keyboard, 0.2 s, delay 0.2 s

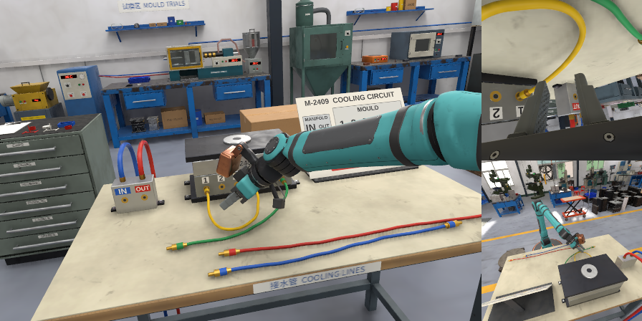R -63 416 781, -67 67 31, -42 1 -91, 30. Camera 1344, -2 36 93, 100 7 0

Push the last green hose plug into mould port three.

> a22 f2 s20 q6
